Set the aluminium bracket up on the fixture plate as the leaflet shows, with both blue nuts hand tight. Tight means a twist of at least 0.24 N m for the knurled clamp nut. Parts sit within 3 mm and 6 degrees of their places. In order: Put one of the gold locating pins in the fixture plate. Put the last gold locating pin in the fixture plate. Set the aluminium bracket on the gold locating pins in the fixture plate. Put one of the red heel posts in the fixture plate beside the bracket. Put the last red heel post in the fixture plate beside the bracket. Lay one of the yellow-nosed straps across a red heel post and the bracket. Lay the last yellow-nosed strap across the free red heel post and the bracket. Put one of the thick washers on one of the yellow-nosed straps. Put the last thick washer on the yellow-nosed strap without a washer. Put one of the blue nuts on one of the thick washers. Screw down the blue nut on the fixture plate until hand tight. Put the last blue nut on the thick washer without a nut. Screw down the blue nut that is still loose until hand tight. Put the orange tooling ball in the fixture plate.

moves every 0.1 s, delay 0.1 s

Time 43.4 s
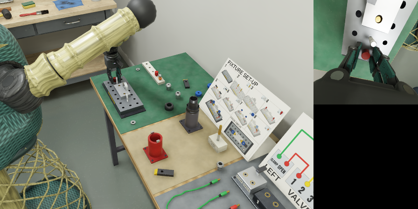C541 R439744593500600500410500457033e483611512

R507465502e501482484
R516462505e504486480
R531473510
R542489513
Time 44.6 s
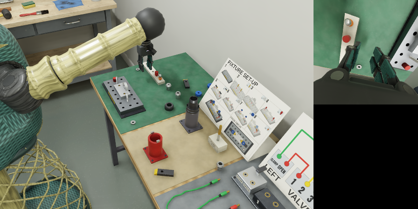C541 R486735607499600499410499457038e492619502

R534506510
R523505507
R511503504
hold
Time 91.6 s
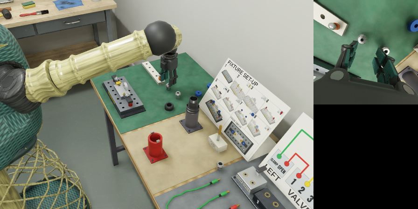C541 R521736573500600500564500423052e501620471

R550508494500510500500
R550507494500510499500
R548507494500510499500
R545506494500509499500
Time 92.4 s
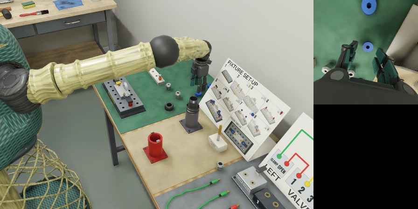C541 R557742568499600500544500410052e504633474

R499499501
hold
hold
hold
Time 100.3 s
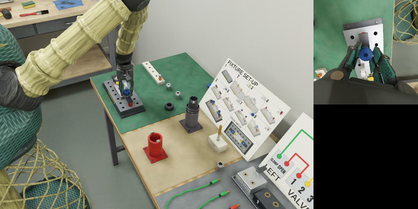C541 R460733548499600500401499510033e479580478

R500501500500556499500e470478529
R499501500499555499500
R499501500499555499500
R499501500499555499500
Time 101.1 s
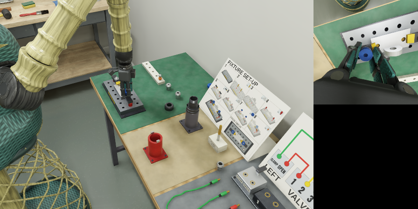C541 R460733548499600501530499595033e452565503

R500500500499511499500
hold
hold
R500500500500500500515
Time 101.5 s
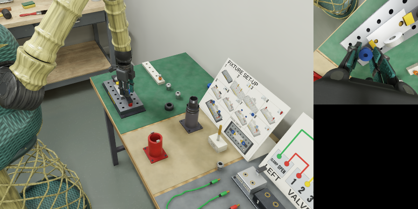C541 R460733548500600500547500588033e450564505

R500500500500500500508
hold
hold
R499500500499488500500
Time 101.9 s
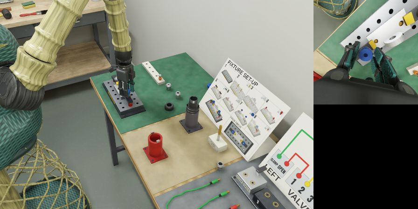C541 R460733548500600500547500588041e450564505

R499500500500466500500
R500500500500452501500
R500500499500448501500
R501500500500447500500e529513473
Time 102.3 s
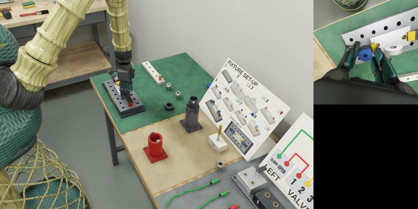C541 R460733548500600500497500600041e460568496

R500500501500447500500e528515474
R499500501500448501500
R499500500500447501500e529519472
R500500499501448501500
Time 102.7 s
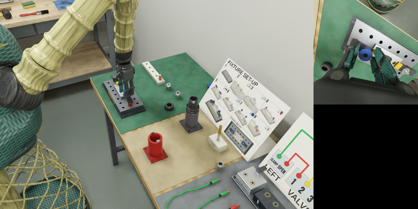C541 R460733548500600499425500567041e473575484

R500500500501447501500
R499500501500447501500e521519479
R500500501500448500500
R499500501500448500500
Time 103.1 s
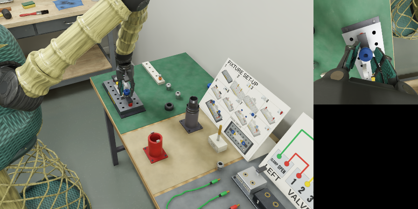C541 R460733548500600500400500502041e481582476

R499500500500447501500
R500500500500447501500
R500500500500448501500e511514488
R499500500500448500500
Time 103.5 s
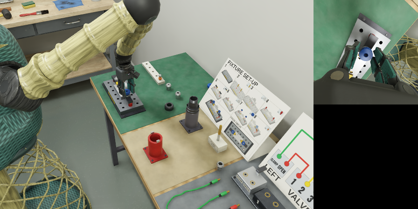C541 R460734548500600500436500423041e489591468

R499500500500447500500
R499500500500448501500
R500500500500449501500
R500500501501450501500
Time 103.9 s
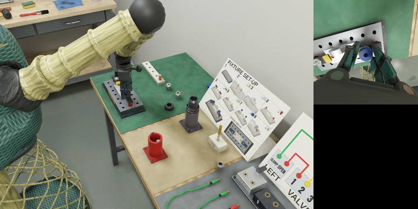C541 R460734548500600500510500401041e493597464

R499500500500450500500
R499500500500450500500
R500500501500450500500
R500500500500456500500
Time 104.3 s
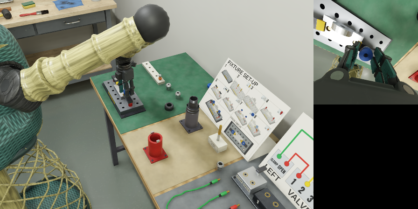C541 R460734548500600500576500435041e495601461

R499500500500475500500
hold
hold
R500499500500500500483
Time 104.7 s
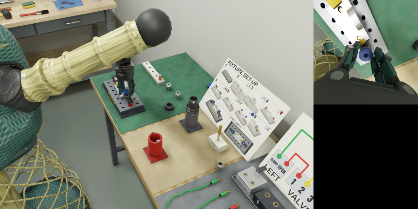C541 R460734548500600500593500462041e496602460

hold
R500500500
hold
R500500500500507500500
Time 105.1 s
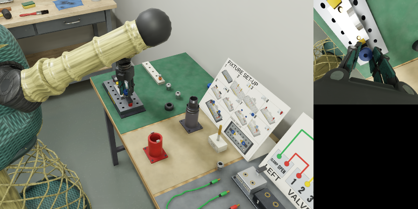C541 R460733548500600500593500463033e496602460

R500500500500526500500e497493504
R500500500500544500500
R499500500500551500500
R499500500500551500500
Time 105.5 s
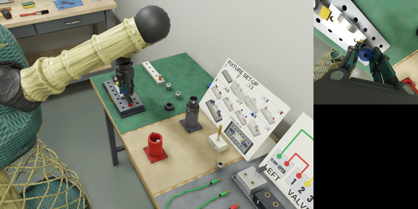C541 R460734548500600500566500425033e494599462

R499500500500551500500
R499500500500551499500
R499500500500552499500
R500500500500552500500e490486511
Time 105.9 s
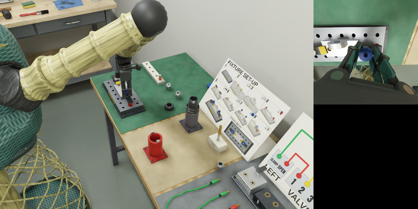C541 R460734548500600500504500400033e492596464

R500500500500552500500
R499500500499551500500
R499500500499551499500
R499500500499551499500
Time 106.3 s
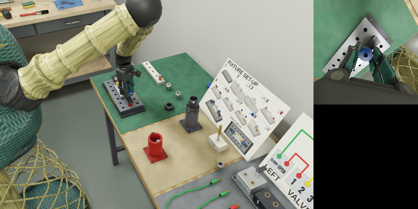C541 R460734548500600500426500433033e487588470

R500500500500553499500
R500500500500553499500e483482517
R500499500500554499500
R500499500499554499500e478479523
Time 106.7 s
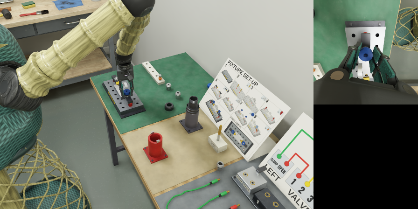C541 R460734548500600500400500507033e480581477

R500499500499554499500
R500499500499554499500e473478527
R500499500499554499500
R499499500499554499500
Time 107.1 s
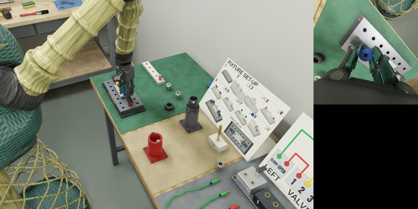C541 R460734548499600500429499571033e473575485

R499499500499554499500e465481533
R500499500499554499500
R499499500498554499500
R500499500498554499500
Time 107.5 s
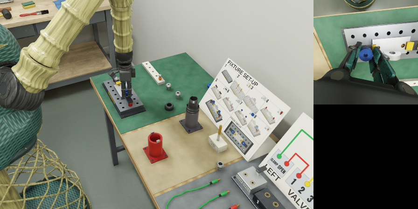C541 R460734548499600501514499599033e457566500

R500499500498554499500
R499499500499553499500
R499499499499554499500
R499499499499553499500
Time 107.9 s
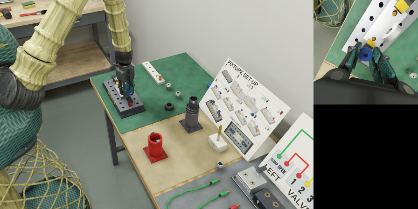C541 R460734548500600501582500557033e446563509

R499499500499539499500
R499499500499518500500
hold
hold
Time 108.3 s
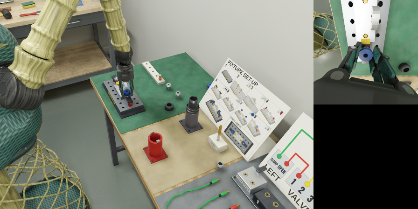C541 R460734548500600500599500514033e441563513

R500499499500499500514
R500499500500499500508
hold
R499499500
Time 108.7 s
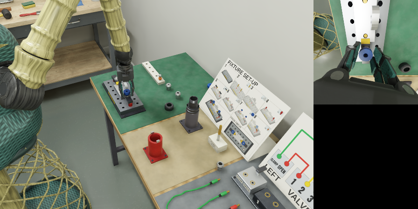C541 R460734548500600500599500514041e441563513

R499500500500495500500
R500500500500474500500
R500500500500454500500
R500500499500446501500
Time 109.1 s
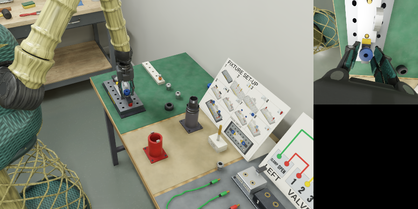C541 R460734548500600500595500531041e443563512

R500500499500445501500e523505480
R500499501500446500500
R499499501500446500500
R499500500500445501500
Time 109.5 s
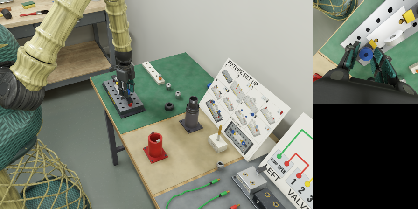C541 R460733548500600500532500595041e456566500

R501501499500446501500
R501500500501446501500
R499499501501446500500e530517471
R498500501500445500500
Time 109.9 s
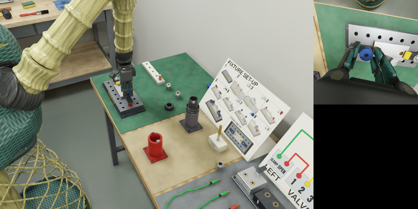C541 R460734548500600500452500588041e470573487

R499500501500445500500e526521475
R501500500500446501500
R500500499500446501500e522520477
R499500500500447501500
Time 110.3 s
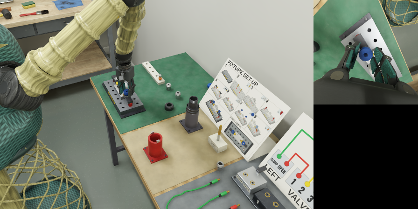C541 R460734548500600500403500523041e481582476

R499500501500447501500
R499500501500447501500
R500500500501448500500e511514487
R500500499501448500500
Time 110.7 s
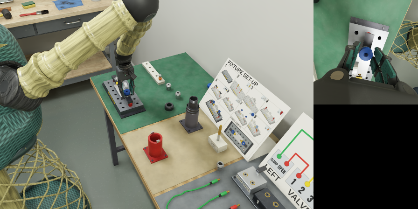C541 R460733548500600500411500455041e487588471

R499499500500447500500
R499500501500447501500
R500500501500448501500
R500500500500448500500
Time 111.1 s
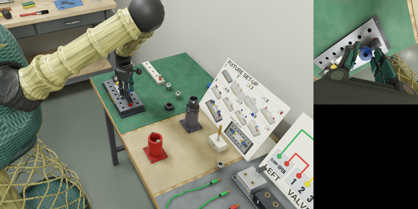C541 R460734548500600500480500402041e492596464

R499500500500448500500
R499500500500448500500
R499500501500449500500e509516490
R500500500500460500500
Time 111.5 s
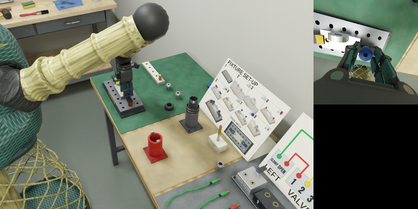C541 R460733548500600500555500417041e495602461

R500500500500480501500
hold
hold
R500500500500500499483
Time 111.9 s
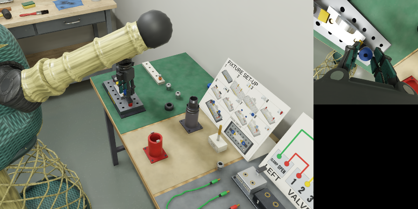C541 R460734548500600500576500435041e496603460

hold
hold
hold
R499499500500510500500
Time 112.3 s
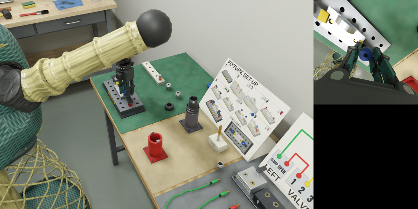C541 R460734548500600500576500435034e496603460

R499500500500531500500
R499500500500546500500
R499499500500551500500
R500499500500551500500
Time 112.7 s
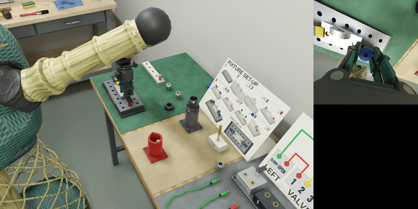C541 R460734548500600500544500410033e495601461

R500499500499551500500
R500499500499552499500
R499499500500552499500
R499499500500551499500
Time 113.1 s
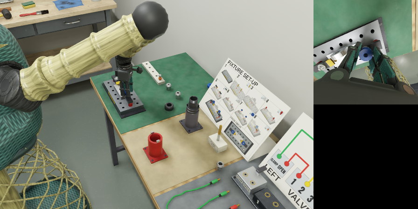C541 R460734548500600500459500409033e492596464

R500499500499551499500
R500499500500552500500
R500499500500552500500
R500499500499552499500
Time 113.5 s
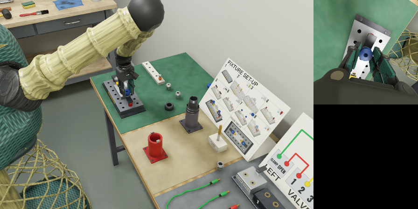C541 R460734548500600500411500455033e490592467

R500499500499552499500e486482516
R500499500499553499500
R500499500500554499500
R500499500500554499500
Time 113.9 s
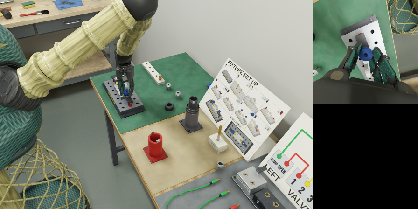C541 R460734548499600500409499542033e483584474

R500499500499554499500e477478523
R500499500499554499500
R500499500499554499500
R500499500499554498500
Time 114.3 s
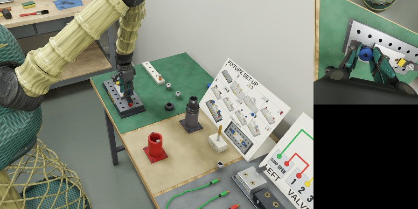C541 R460734548499600500469499595033e474576484

R500499500499554498500
R500499500499554499500
R500499500499554499500
R500499499499554499500e466485531
